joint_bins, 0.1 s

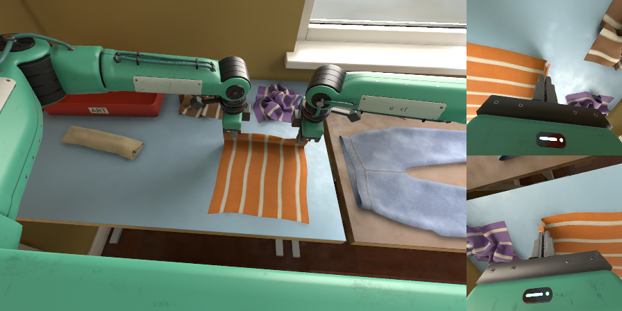R joints 89 40 -102 108 -103 75 -19, 573 -163 59, 14 0 -99, -99 1 -14, 2. L joints 89 23 -101 99 79 -78 -11, 581 37 63, 14 0 -99, 99 0 14, 2. Torso joints 552. Base. Head 4 54. Camera 129 5 573, 58 4 -81, 7 -100 0

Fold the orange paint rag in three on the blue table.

128 130 125 137 120 127 136 7 128 129 126 137 121 128 137 7 129 128 128 128 128 128
